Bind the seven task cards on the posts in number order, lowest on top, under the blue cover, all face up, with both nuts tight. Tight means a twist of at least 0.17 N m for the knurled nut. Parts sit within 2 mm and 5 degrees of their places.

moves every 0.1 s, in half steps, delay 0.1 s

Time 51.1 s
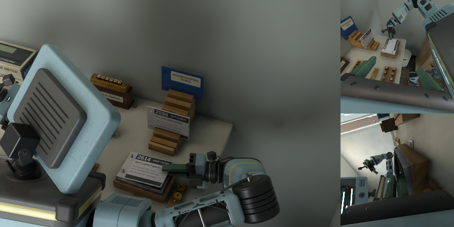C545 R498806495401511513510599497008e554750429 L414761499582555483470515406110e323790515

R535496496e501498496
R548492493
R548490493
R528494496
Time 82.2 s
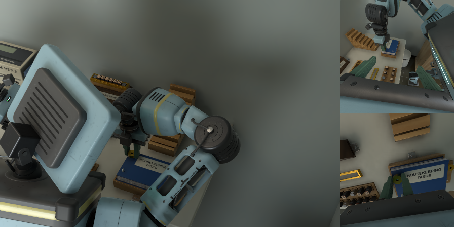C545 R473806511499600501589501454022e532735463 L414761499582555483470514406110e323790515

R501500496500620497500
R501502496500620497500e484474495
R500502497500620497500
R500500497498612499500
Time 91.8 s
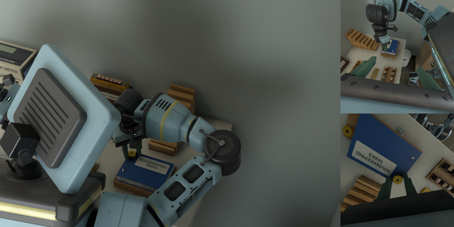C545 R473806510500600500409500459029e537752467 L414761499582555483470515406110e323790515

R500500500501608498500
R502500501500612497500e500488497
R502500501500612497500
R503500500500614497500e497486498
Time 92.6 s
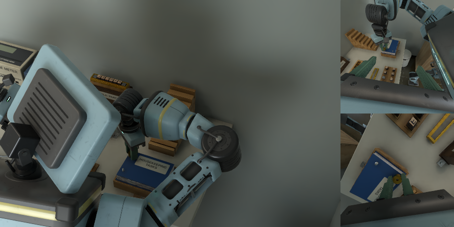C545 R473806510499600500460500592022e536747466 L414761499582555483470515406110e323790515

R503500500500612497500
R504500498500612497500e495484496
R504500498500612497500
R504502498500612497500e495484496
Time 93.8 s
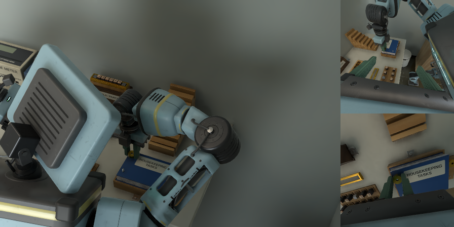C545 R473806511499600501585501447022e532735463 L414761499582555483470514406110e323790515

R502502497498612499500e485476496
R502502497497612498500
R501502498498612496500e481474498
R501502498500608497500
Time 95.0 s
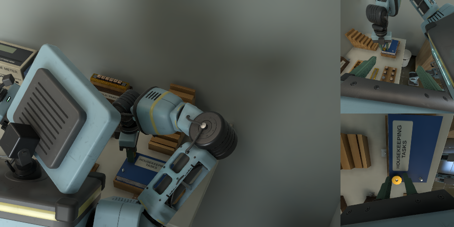C545 R473807510500600500499500400031e530731462 L414761499582555483470515406110e323790515

R498500499500386500500
R500500500499386502500e511524506
R500500500499386502500
R500500500499386502500e508522506
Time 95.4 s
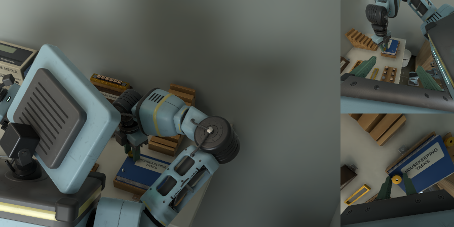C545 R473806510500600500575500434031e533737463 L414761499582555483470515406110e323790515

R500500500499386502500
R502500501499388502500e506520505
R500500500500388500500
R500500500502386501500e505518504
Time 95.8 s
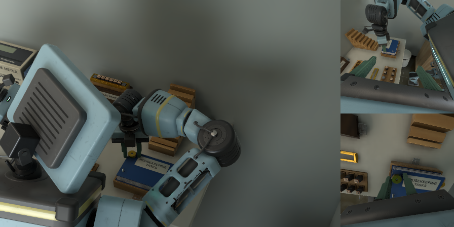C545 R473806510500600500599500513031e534741464 L414761499582555483470515406110e323790515

R498500499499386502500
R500500500499388502500e506522505
R499500502499388502500
R500502500499386502500
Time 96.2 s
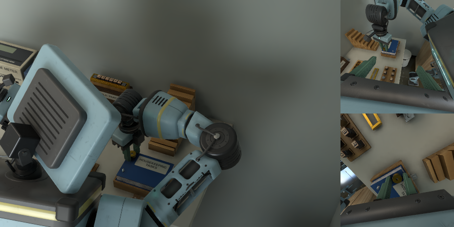C545 R473806510500600500546500589031e536746465 L414761499582555483470515406110e323790515

R500500500499386502500e506518502
R500500500499386502500
R502500501499386502500e501516506
R500498500500388500500
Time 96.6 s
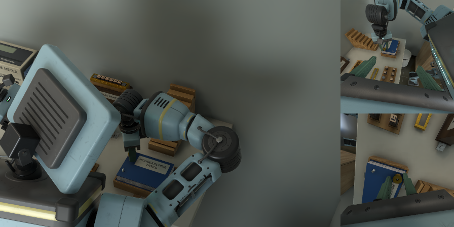C545 R473807510500600500462500593031e536749466 L414761499582555483470515406110e323790515

R500502500500388500500e502516504
R500500500499394502500
R500500500499434502500
R500500500500484500482
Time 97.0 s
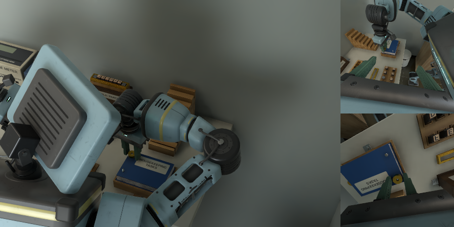C545 R473807510500600500410500545031e537751467 L414761499582555483470514406110e323791515

R500502500500542500500e500500500
R500500500501586498500
R500500500501606498500e496486499
R500500500501610498500
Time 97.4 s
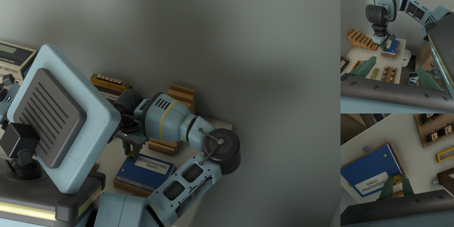C545 R473807510500600500423500564022e537750466 L414761499582555483470515406110e323790515

R501500498501610498500e497488498
R501500498501608498500
R501500498501608498500e497488498
R500500500500608497500
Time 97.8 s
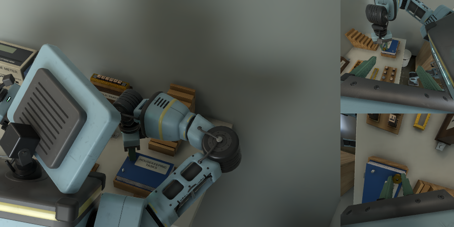C545 R473807510500600500504500600022e536747466 L414761499582555483470514406110e323790515

R500500500500610497500e493482500
R501500498501610498500
R501500498501608498500e498488496
R501500498501608498500
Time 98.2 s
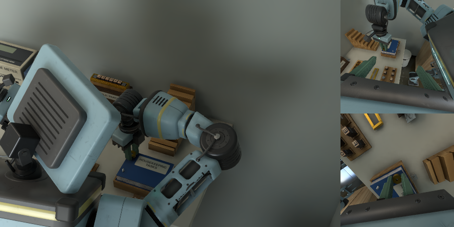C545 R473807510500600500576500565022e535743465 L414761499582555483470515406110e323790515

R501500498500608497500
R501500498500608497500e492480497
R503500500500610497500
R503500500501602496500e491482498
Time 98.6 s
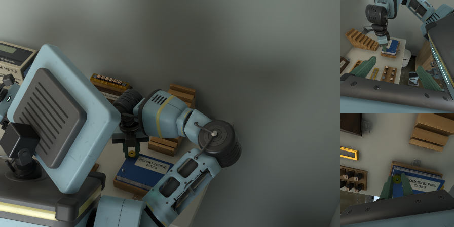C545 R473807510499600500599501489022e534739464 L414761499582555483470514406110e323790515

R503500500500564497500
R501500498500524497500
hold
R501500498
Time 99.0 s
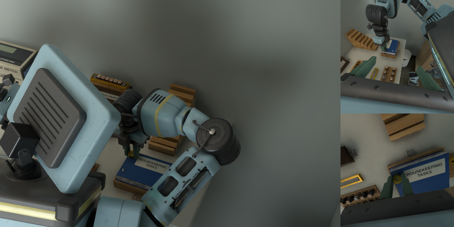C545 R473807510500600500588500453022e533738464 L414761499582555483470514406110e323790515

R501500498498502499514
hold
hold
R500500500500500500500
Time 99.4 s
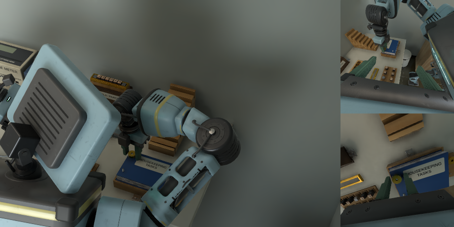C545 R473807510500600500588500452036e533738464 L414761499582555483470515406110e323790515

R500496500
R500480500
R500466500
R500474500
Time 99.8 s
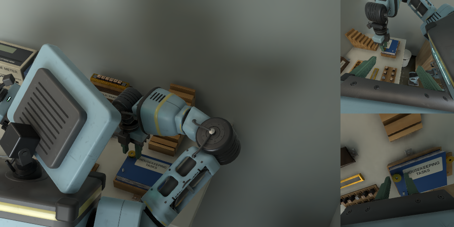C545 R473803510500600500588500452036e533736463 L414761499582555483470515406110e323790515

hold
hold
hold
R517494490500484500500
R540488477500466500500e536516465
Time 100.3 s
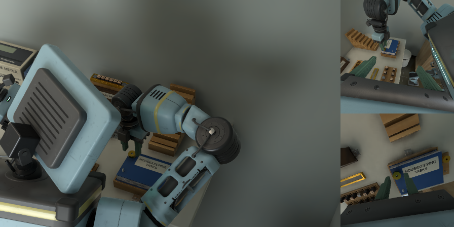C545 R473802510500600500588500452036e533735462 L414761499582555483470515406110e323790515

R570486460499444502500e558530439
R592490447499424502500e570540417
R603494440499414502500e570548403
R603500440500412500500e560554400
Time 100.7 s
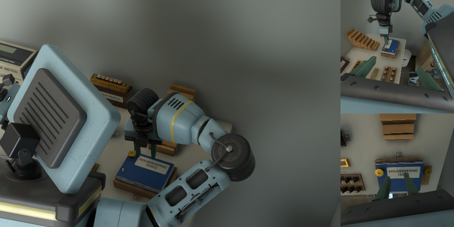C545 R490799500500600500600500498036e548744444 L414761499582555483470515406110e323790515

R594518445500412500500
R579536454499412502500
R552546471499430502500
R522546487498452499500
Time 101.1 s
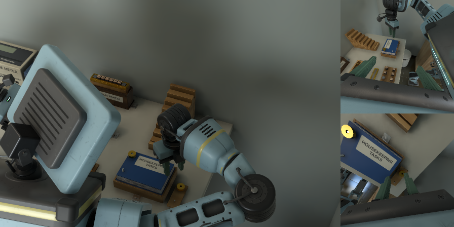C545 R508803490500600500585500553036e555754429 L414761499582555483470515406110e323791515

R506530499498474499500
R499510502
R500502500
hold
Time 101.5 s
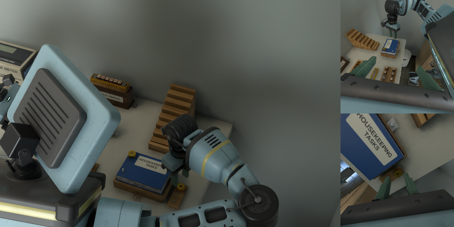C545 R511809489500600500570500571036e556757427 L414761499582555483470515406110e323790515

R500502500
R501518498
R504536498
R503542500
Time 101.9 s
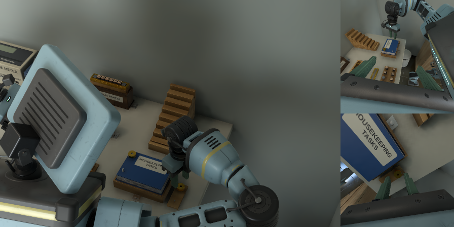C545 R511812488500600499570500571036e556758426 L414761499582555483470515406110e323790515

R500540500
R500526500
hold
R500500500
